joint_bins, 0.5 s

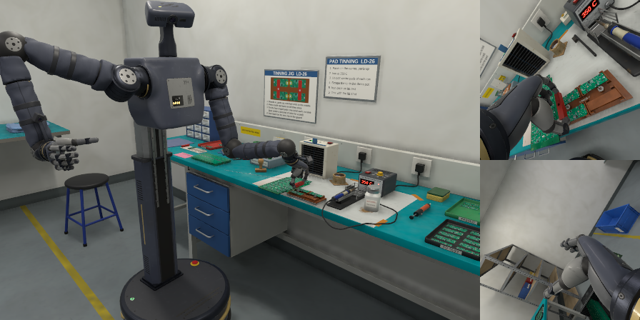R joints 30 118 -110 123 82 83 89, 278 -478 360, 79 59 15, 60 -80 -2, 96, tips 15 -12 123, 21 106 124, 4 106 125, -13 107 122, -28 104 102. L joints 11 6 -3 93 -35 -107 77, 456 361 54, -12 5 -99, -4 -100 -5, 38, tips 15 -10 117, 15 -82 117, 7 -45 63, -10 -43 56, -22 -42 51. Torso joints 756. Base. Camera 1207 -884 579, -64 72 -28, 75 66 -1

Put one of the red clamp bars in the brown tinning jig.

128 128 128 128 128 128 128 255 128 128 128 128 128 128 128 128 128 128 128 128 128 128 128 128 127 128 121 128 132 131 60 128 128 128 128 128 128 128 128 128 128 128 128 128 128 128 128 128 128 128
